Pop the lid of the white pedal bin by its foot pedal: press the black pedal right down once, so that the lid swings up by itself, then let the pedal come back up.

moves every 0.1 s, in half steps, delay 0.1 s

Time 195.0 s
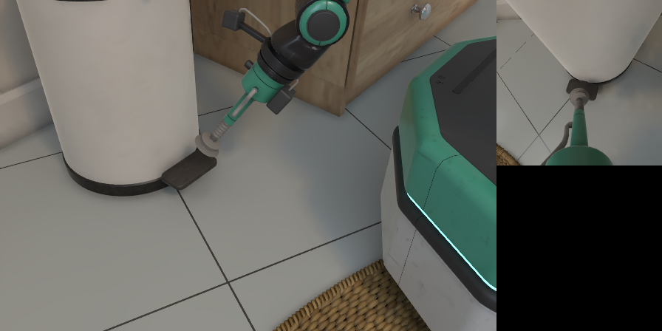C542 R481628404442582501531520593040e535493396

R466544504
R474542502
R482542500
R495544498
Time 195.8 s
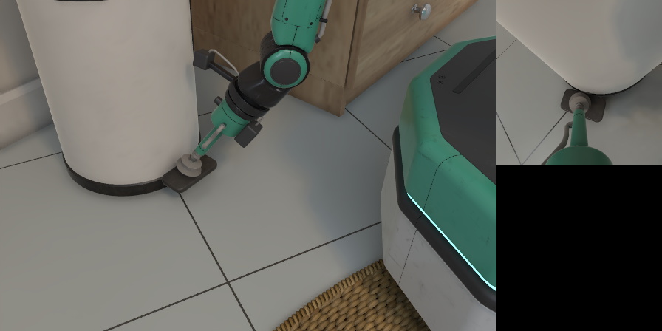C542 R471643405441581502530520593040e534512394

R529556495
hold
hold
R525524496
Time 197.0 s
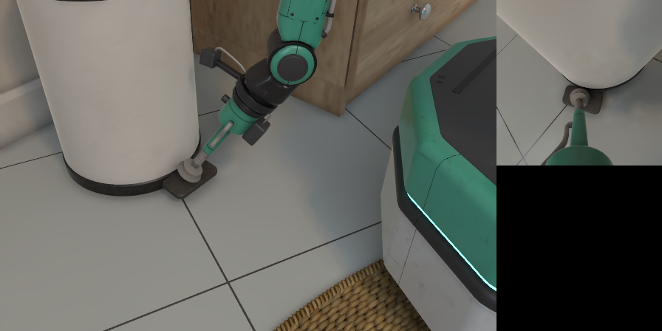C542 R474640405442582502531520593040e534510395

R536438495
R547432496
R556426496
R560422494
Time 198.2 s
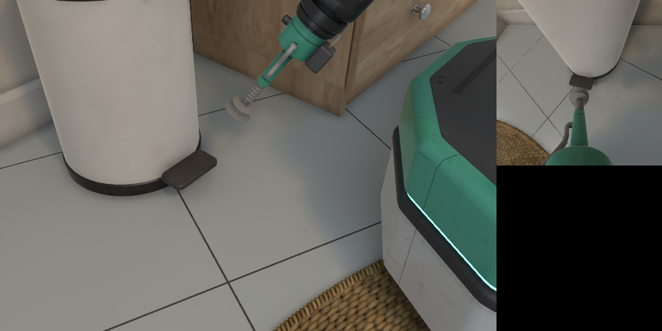C542 R495609404442581502531520593040e542475396

hold
R496504497
hold
hold
hold
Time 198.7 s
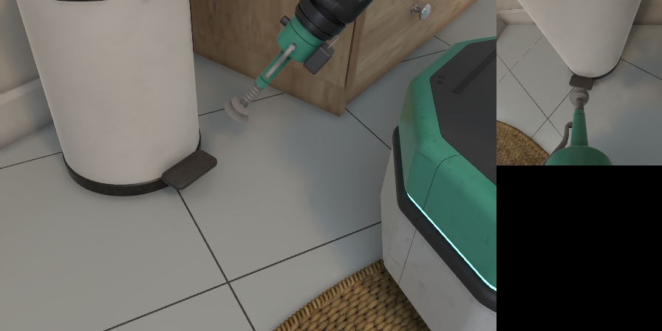C542 R494610404442581502531520593040e542476396

hold
hold
hold
hold
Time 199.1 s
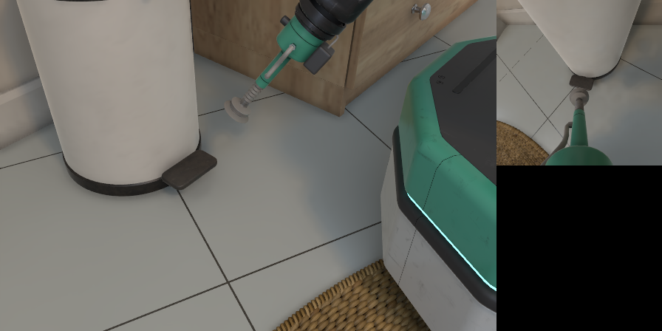C542 R494610404442581502531520593040e542476396

hold
hold
hold
hold
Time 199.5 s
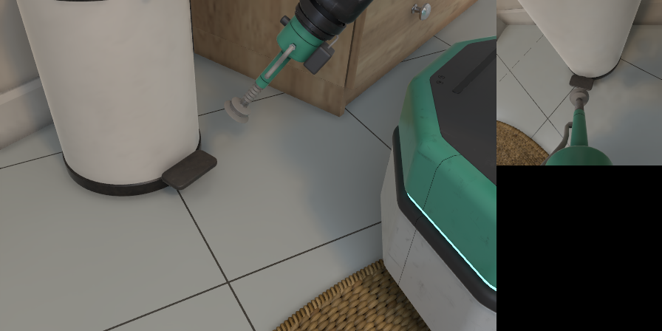C542 R494610404442581502531520593040e542476396

done
